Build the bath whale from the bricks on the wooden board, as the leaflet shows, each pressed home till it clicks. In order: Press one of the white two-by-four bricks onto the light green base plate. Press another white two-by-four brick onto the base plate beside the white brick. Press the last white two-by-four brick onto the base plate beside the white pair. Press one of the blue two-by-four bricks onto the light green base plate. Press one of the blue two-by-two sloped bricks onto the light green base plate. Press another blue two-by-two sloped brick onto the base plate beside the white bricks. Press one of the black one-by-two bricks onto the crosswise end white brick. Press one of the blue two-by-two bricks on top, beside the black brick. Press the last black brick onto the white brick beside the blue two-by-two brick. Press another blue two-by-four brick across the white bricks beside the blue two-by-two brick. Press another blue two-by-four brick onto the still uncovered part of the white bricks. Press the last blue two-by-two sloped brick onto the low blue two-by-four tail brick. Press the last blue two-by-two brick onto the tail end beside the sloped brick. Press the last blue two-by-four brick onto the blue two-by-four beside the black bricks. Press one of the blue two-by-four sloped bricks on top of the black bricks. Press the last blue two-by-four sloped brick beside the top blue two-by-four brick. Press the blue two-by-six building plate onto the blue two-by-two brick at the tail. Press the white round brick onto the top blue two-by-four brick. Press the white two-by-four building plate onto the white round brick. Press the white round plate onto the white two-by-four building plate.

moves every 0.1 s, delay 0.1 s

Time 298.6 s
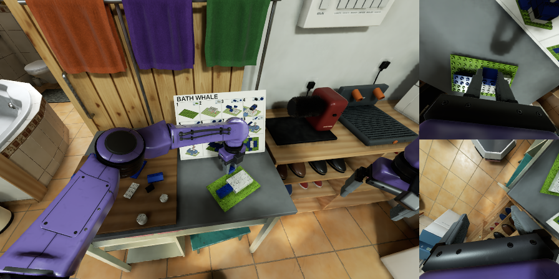C545 R596609293500600500418500557094e630585223 L519652350500600500583500556031e449577307

L499507501
L499504501
hold
hold
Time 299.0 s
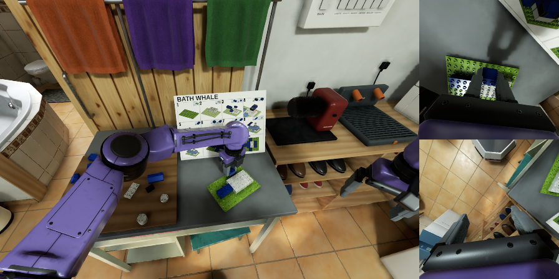C545 R596609293500600500418500557094e630585223 L519655350500600500583500556031e450578307

hold
L500503500
L500506500
L500509500
L500511500
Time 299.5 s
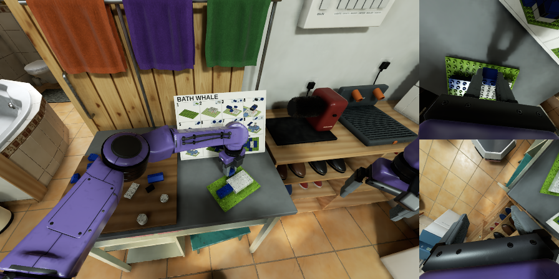C545 R596609293500600500418500557094e631585223 L519656350500600500583500556031e450578307

L500511499
L501511498
L501509498
L500508499
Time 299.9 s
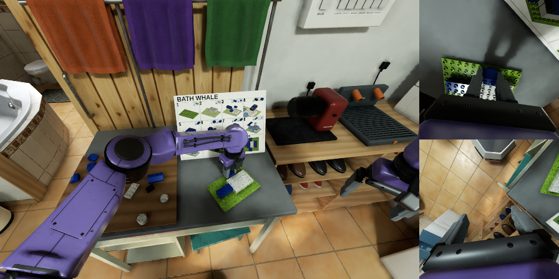C545 R596609293500600500418500557094e631585223 L519659350500600500583500556031e451580307

L500509500
L499511500
L500514500
L500516500
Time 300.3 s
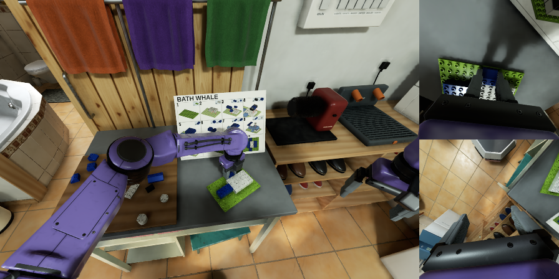C545 R596609293500600500418500557094e631585223 L519661350500600500583500556031e451581307

L500508500
L500501500
L500500500e497501500
hold
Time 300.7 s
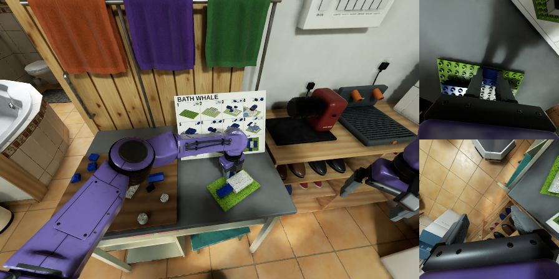C545 R596609293500600500418500557094e631585224 L519662350500600500583500556031e452582307

hold
hold
hold
hold
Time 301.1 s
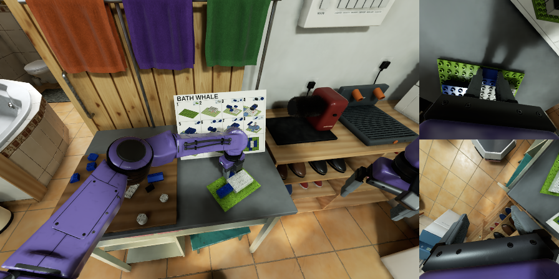C545 R596608293500600500418500557094e631585223 L519662350500600500583500556031e451582307

hold
L499500500500500500510
hold
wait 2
L500494500
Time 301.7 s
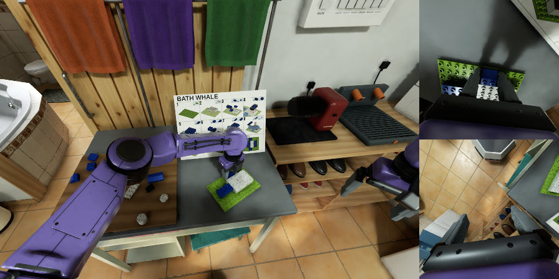C545 R596609293500600500418500557094e631585223 L519662350500600500583500556041e451581307

L500485500
L496476500
L489471499500499500500
L475472499500498500500
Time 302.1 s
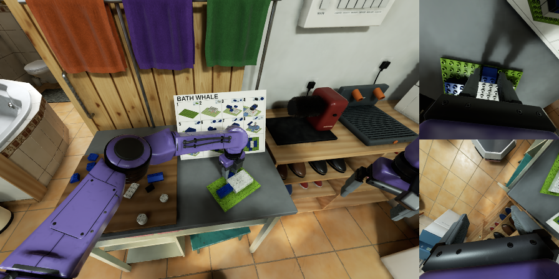C545 R596609293500600500418500557094e630585223 L519658350500600500583500556041e450579307

L458476499500496500500e456478503
L443483498499494500504e443482501
L433489498499492500500e437483497
L428493497499489500500e436486493
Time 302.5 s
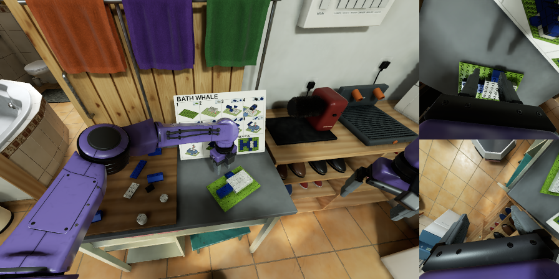C545 R596609293500600500418500557094e630585223 L508650350500600501581500559045e438572308

L427495498500487500500e436488488
L427497497499485500500e439490484
L427497497499483501500e443492481
L426498497499480501500e446493478
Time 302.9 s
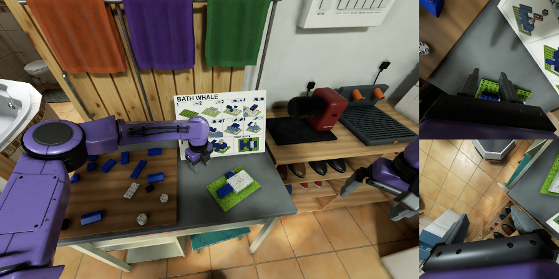C545 R596609293500600500418500557094e631585223 L485648349501600501572499569045e417568305

L426497498499478501500e448495475
L426497498500477500500e450497472
L426498498500476501500e453497469
L427498498500476501500e456501468
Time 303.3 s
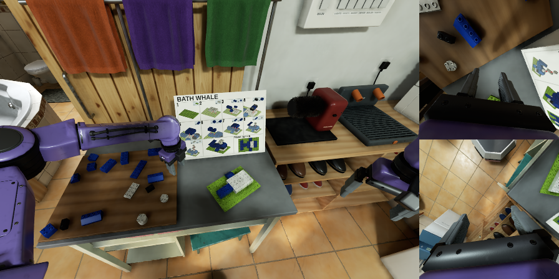C545 R596609293500600500418500557094e631585223 L461647349500600500554500584045e399566297

L427498498499475501500
L427498497499475500500
L427497497499475500500
L427497497500476500500
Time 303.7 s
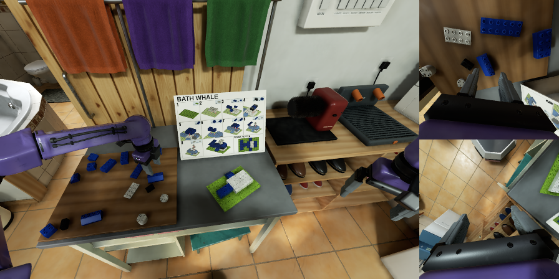C545 R596609293500600500418500557094e631585223 L437646348500600500529500596045e385566287

L427497497500476501500e472509466
L427497498500476501500e476511469
L427497498500477501500e479513471
L427497498499478501500
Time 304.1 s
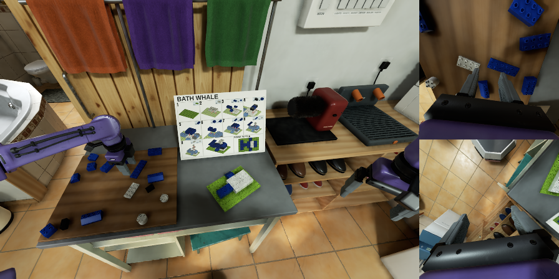C545 R596609293500600500418500557094e631585223 L411645348500600500499500600045e374570273

L427497498500480501500
L428497498500482500500
L428497498500484500500
L428498498500486500500
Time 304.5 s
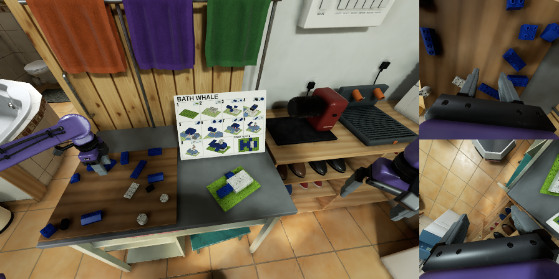C545 R596609293500600500418500557094e631585223 L390644347500600500479500598045e370572267

L427499498500489501500
L431503498500491501500
L438509498500494501500
L453516498500496501500
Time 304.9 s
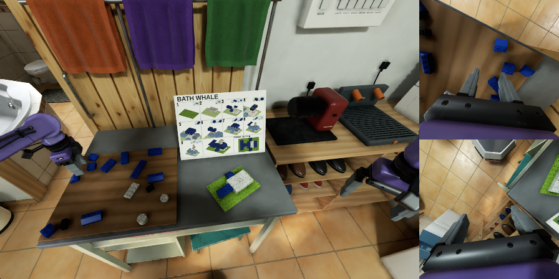C545 R596609293500600500418500557094e631585223 L366644347501600500465500594045e369574264

L470523499
L485524500500499501500
L494519501
L498511501
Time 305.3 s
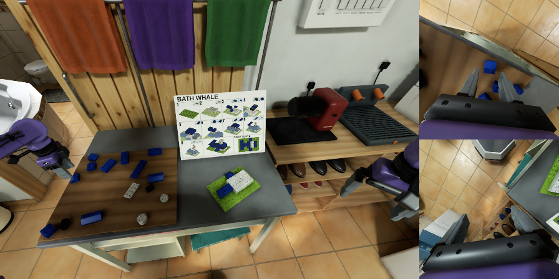C545 R596609293500600500418500557094e631585223 L353651346500600500461500592045e370575267

hold
hold
hold
L500505499500499500500
